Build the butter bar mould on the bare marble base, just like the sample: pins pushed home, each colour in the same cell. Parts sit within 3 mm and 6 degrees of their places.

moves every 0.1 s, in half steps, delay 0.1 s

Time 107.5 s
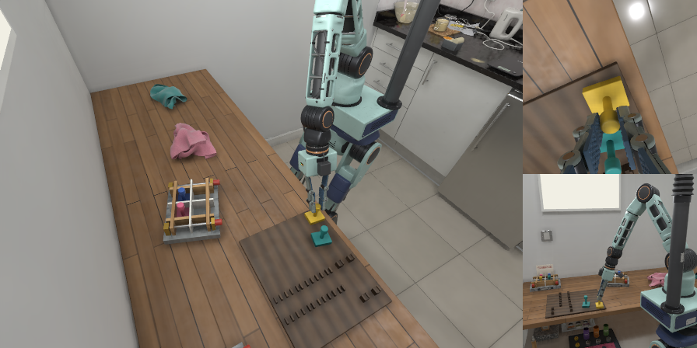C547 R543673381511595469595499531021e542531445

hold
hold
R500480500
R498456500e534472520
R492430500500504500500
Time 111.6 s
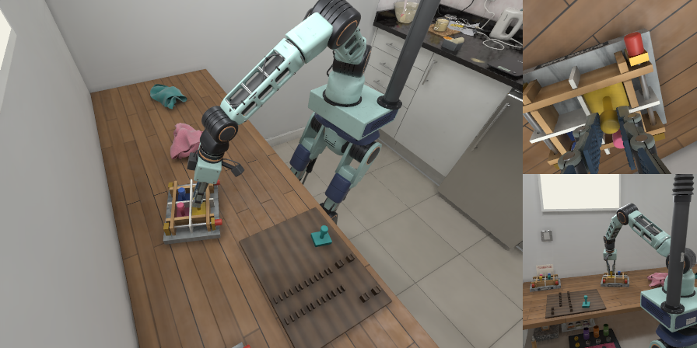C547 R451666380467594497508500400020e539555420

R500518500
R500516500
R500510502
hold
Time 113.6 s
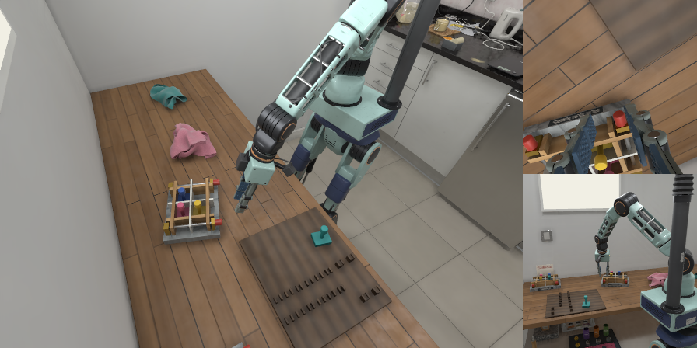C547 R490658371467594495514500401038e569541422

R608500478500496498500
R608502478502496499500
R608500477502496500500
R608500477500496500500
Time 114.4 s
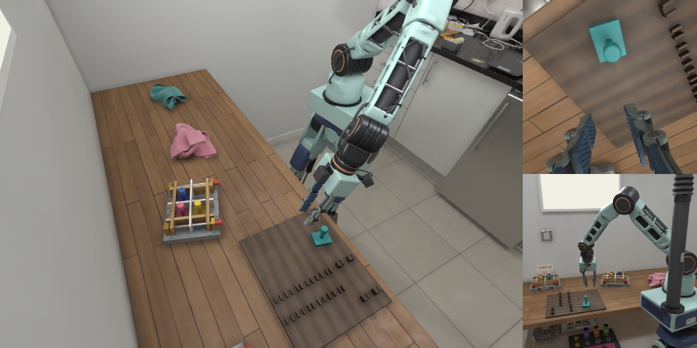C547 R537660361467594493520499402038e597539426

R550524489
R524520495
R509510498
hold
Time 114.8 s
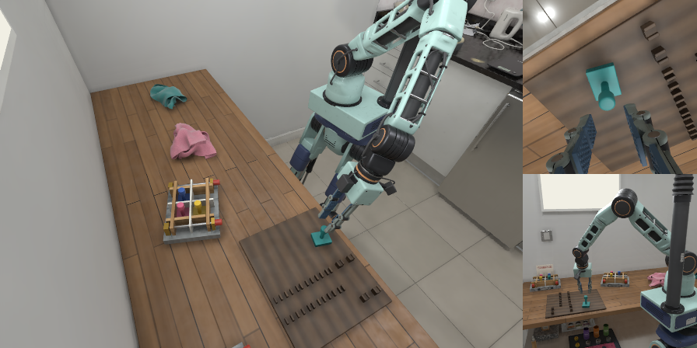C547 R547664360467594492521500402038e601542425

hold
hold
R498512501
R495524503500498500500
R497532503
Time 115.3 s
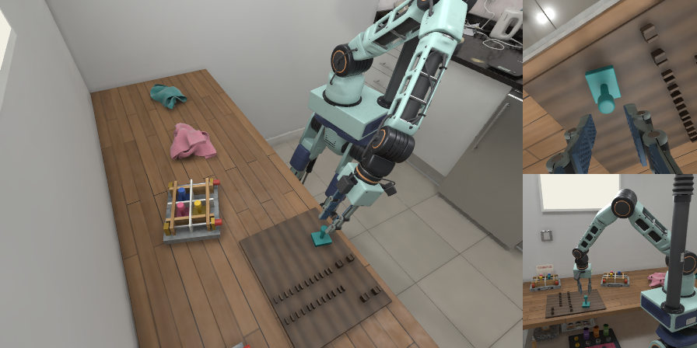C547 R547666360467594492522500402038e600543424

R498532501
R500528500
R500522500
hold
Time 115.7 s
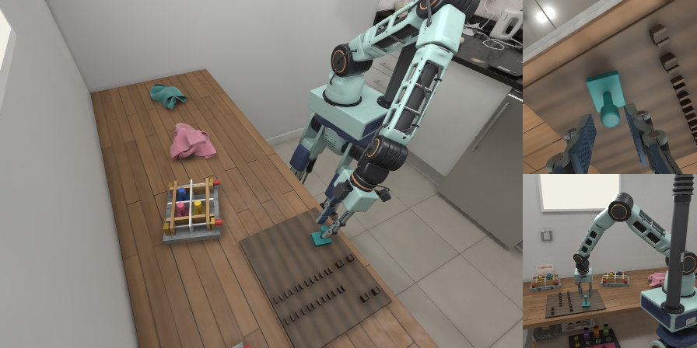C547 R546673360467594492522500403038e600546421

R500502500
hold
R500500500500500500462
hold
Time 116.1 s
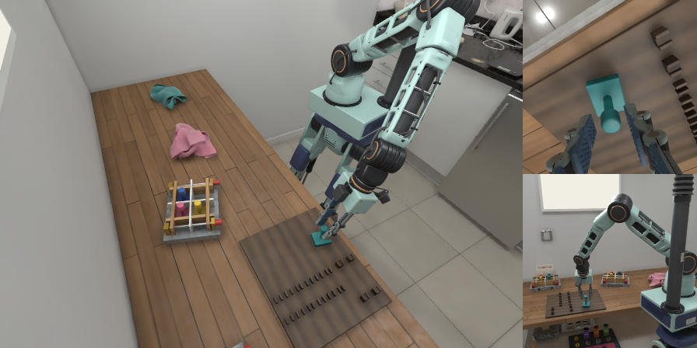C547 R546673360467594492522499403038e600546420

R500500500
hold
hold
hold
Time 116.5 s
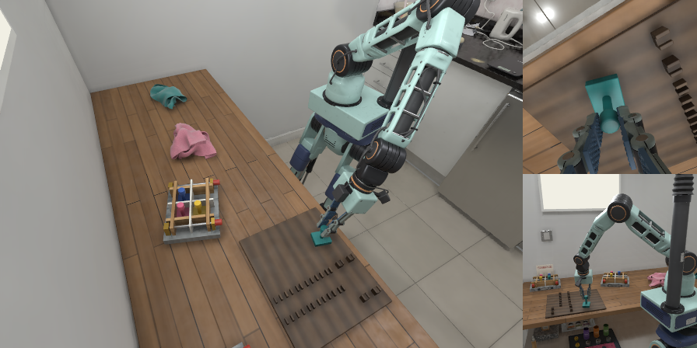C547 R546673360467594492522500403021e600546420

hold
hold
R500478500
R498452500500498500500
R491424504502496499500
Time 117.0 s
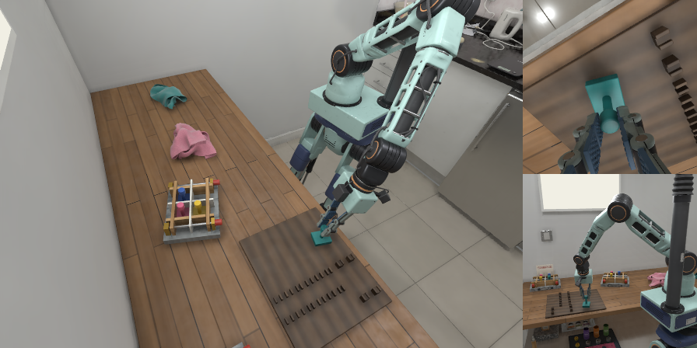C547 R546670360467594492523499403020e600543423

R477410509502490499500
R453412516503480497500
R430430526505470495500
R410454532505464495500
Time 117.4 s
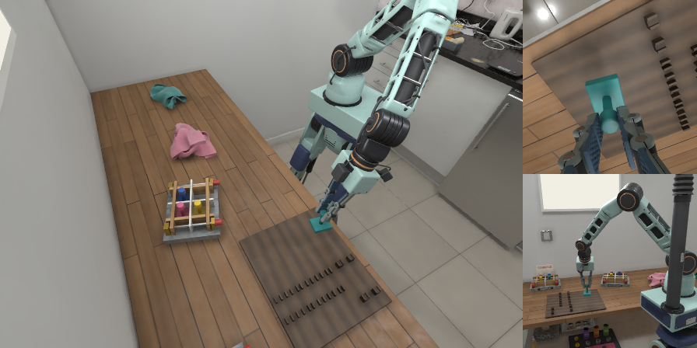C547 R539652363470595490534500406020e590531434

R401476534503460495500
R399490536503456495500
R399496536503456495500
R399498537501456496500
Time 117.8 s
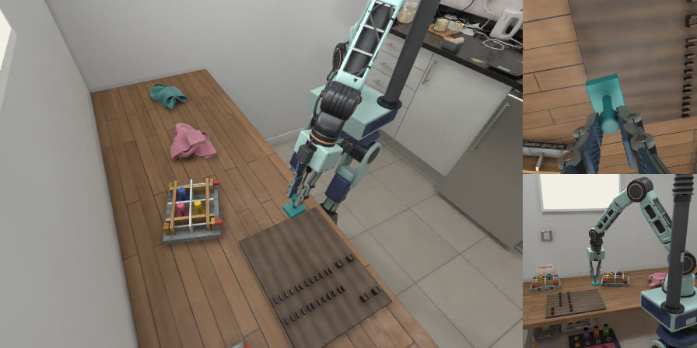C547 R517647371478596485562501421020e570527440

R399500536499454498500e421500520
R397500537499454498500
R397500537499454498500
R397500537498456500500
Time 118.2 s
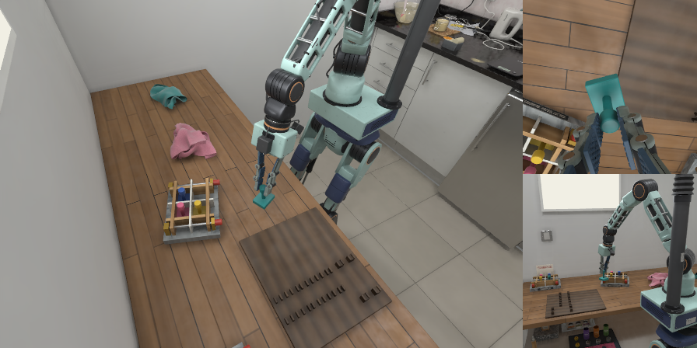C547 R492647380489597478587499451020e551528444

R397500537496456501500
R397500537494454501500
R399500537494454501500
R399502537493456502500
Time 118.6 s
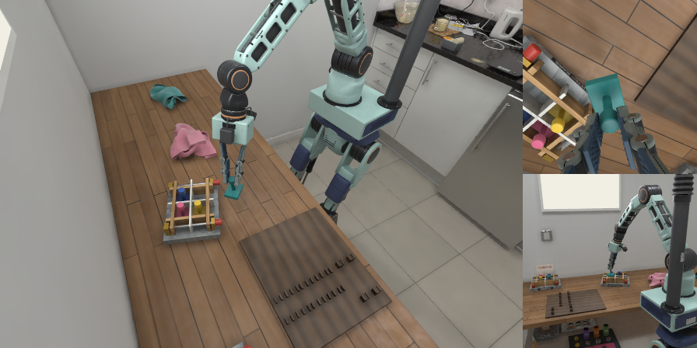C547 R472647387496596473598498479020e533534450

R401510536491458504500
R412528532491462504500
R428544528493468502500
R455546516495482503500
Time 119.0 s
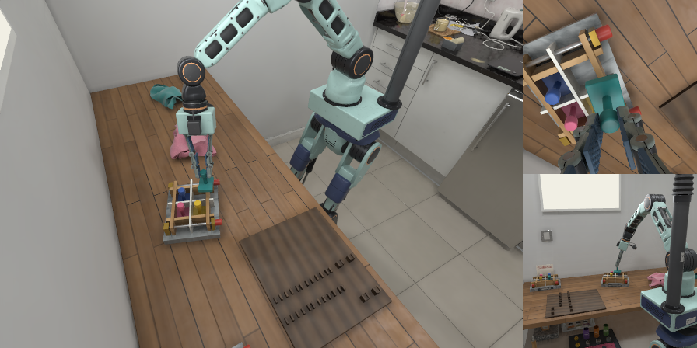C547 R452651394504595468600499510020e515546455

R482538506498494501500
R498520501500498502500
hold
hold
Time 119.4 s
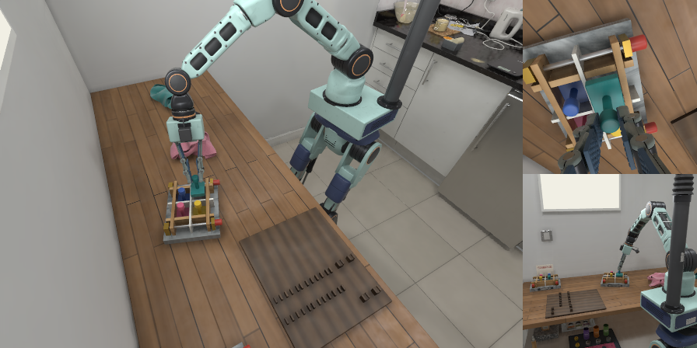C547 R448658396506594467599500516020e511550456

hold
R501510496502502500500
R501518494504502501500
R501524494
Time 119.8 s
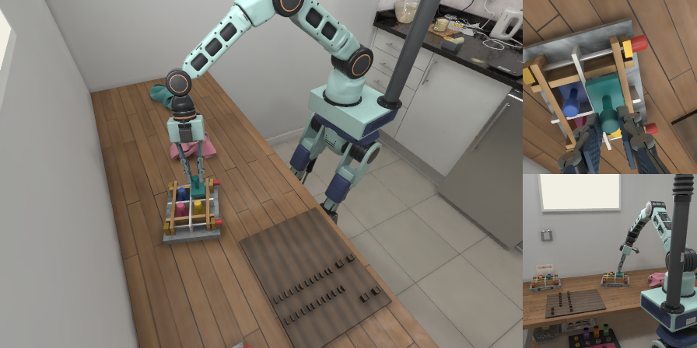C547 R448660395505595468599500515020e511550454

R500524498
R500524500
R500524500
R500524500
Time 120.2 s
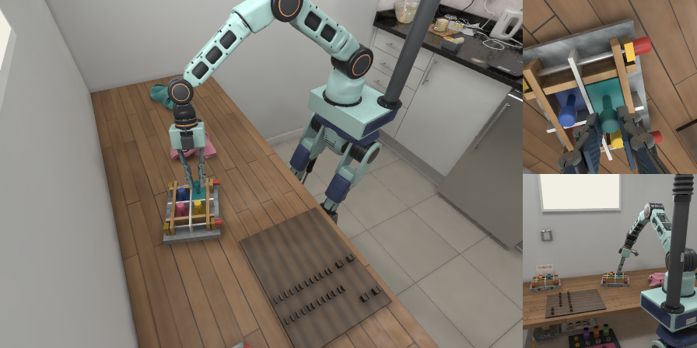C547 R448664395505595468599500515020e510553453

R500520502
R500518500e498508491
R500518500
R500512500
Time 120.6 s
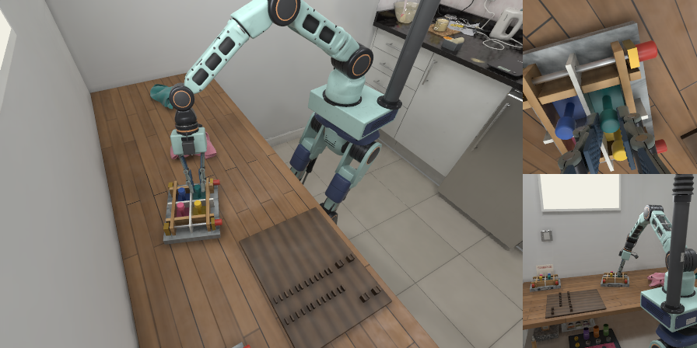C547 R448669395505595468599500515020e509555452

hold
hold
R500502500500500500511
hold
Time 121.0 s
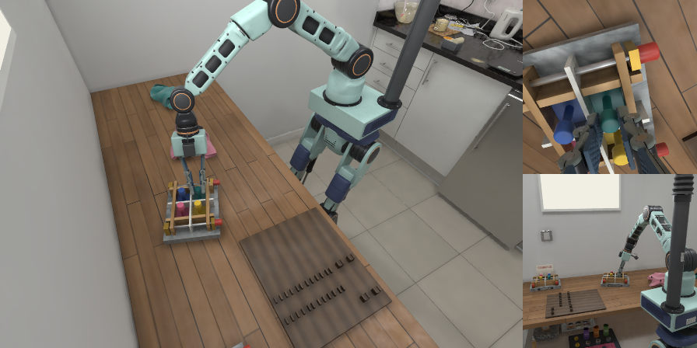C547 R448670395505595468599500515022e509555452

hold
hold
R500488500
R500470500
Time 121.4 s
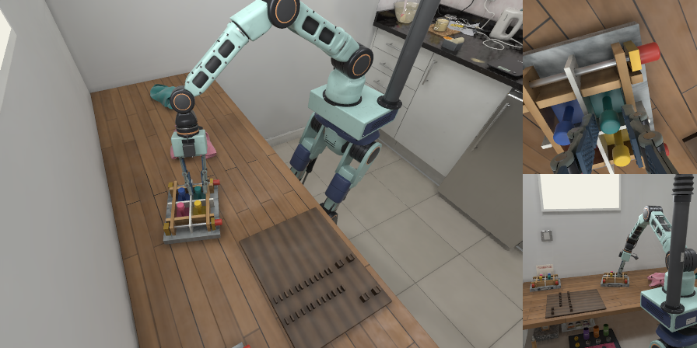C547 R448670395505595468599500515032e509555452

R509446506
R523424516
R541418528500500500540
R558426541500500500540
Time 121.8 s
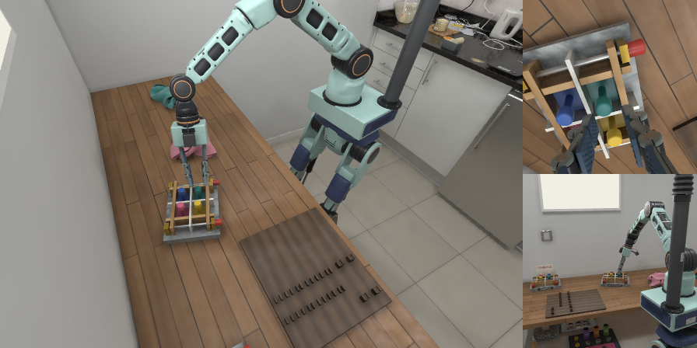C547 R451656397505595468599500515032e516543457

R567442547502500499540
R570456550502500499538
R560472543500498498500
R544484531
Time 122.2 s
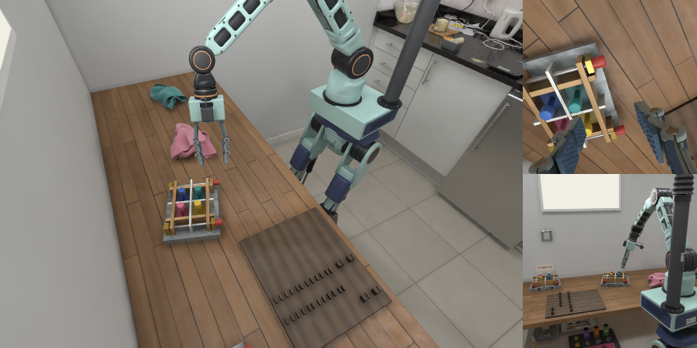C547 R466645407504595468599501515075e529530465

R524492518
R509498506
hold
hold
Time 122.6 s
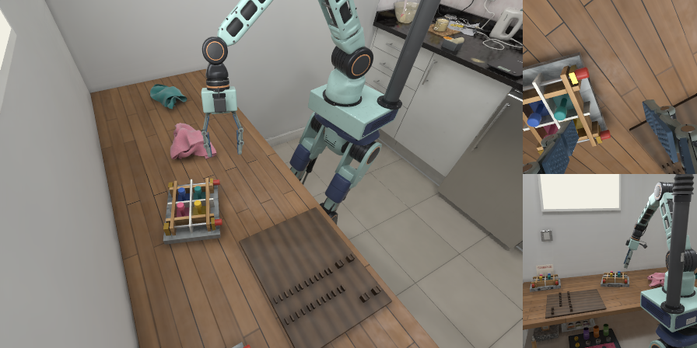C547 R470643411505595468599500515080e532528466

hold
hold
hold
hold
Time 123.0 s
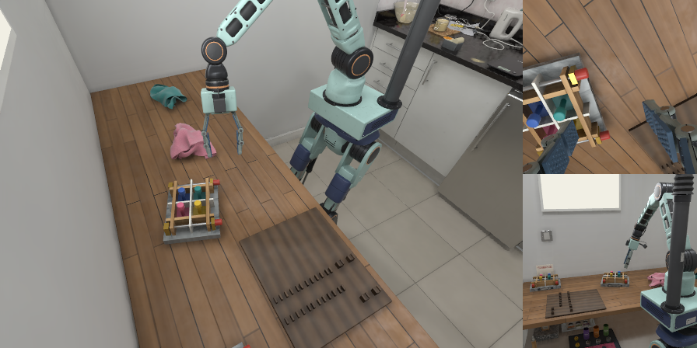C547 R470643411505595468599500515080e532528466

hold
hold
hold
hold
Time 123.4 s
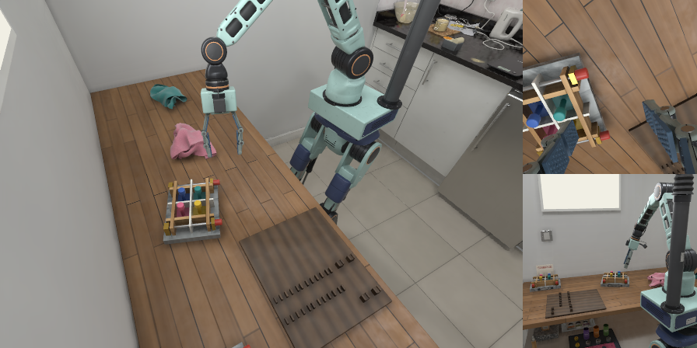C547 R470643411505595468599500515080e532528466

hold
hold
hold
hold
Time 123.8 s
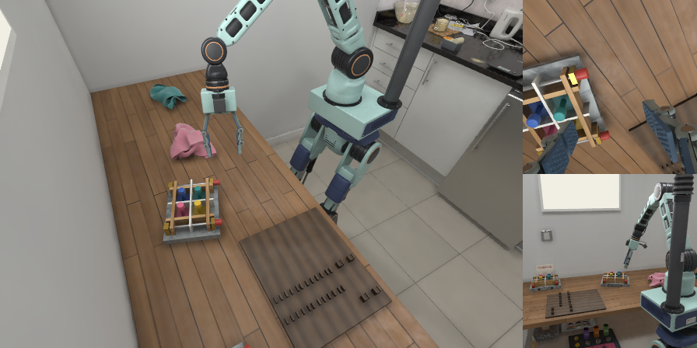C547 R470643411505595468599500515080e532528466

done
